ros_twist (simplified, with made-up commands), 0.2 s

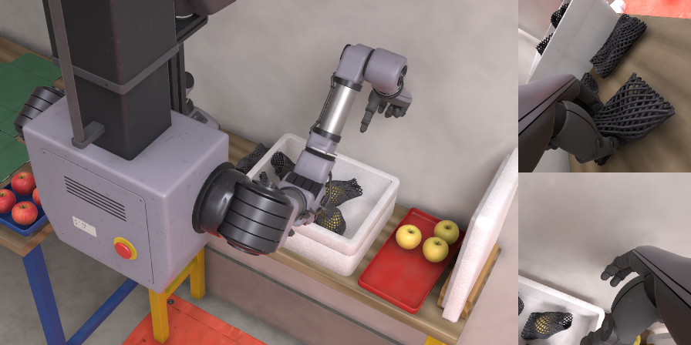R 616 -196 324, -10 17 -98, 99 -11 -12, 81, tips 15 -1 124, 25 94 126, 5 95 125, -11 40 66, -27 38 60. L 575 254 26, 26 -3 -96, 10 99 0, 15, tips 15 -31 124, 22 -62 126, 5 -61 126, -11 -41 66, -27 -38 60. Base. Camera -654 -622 1376, 63 36 -69, 52 -85 3

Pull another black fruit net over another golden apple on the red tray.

right_twist: {linear: {x: 0.000, y: 0.000, z: 0.000}, angular: {x: 0.00, y: 0.00, z: 0.00}}
right_gripper: {position: 0.081}
right_thumb: {thumb_x: 0.000, thumb_y: 0.000, thumb_z: 0.000}
right_index: {index_x: 0.000, index_y: 0.000, index_z: 0.000}
right_middle: {middle_x: 0.000, middle_y: 0.000, middle_z: 0.000}
right_ring: {ring_x: 0.000, ring_y: 0.000, ring_z: 0.000}
right_little: {little_x: 0.000, little_y: 0.000, little_z: 0.000}
left_twist: {linear: {x: 0.000, y: 0.000, z: 0.000}, angular: {x: 0.00, y: 0.00, z: 0.00}}
left_gripper: {position: 0.012}
left_thumb: {thumb_x: 0.000, thumb_y: -0.013, thumb_z: -0.005}
left_index: {index_x: 0.000, index_y: 0.000, index_z: 0.000}
left_middle: {middle_x: 0.000, middle_y: 0.004, middle_z: -0.005}
left_ring: {ring_x: 0.000, ring_y: 0.000, ring_z: 0.000}
left_little: {little_x: 0.000, little_y: 0.000, little_z: 0.000}
cmd_vel: {linear: {x: 0.000, y: 0.000}, angular: {z: 0.00}}
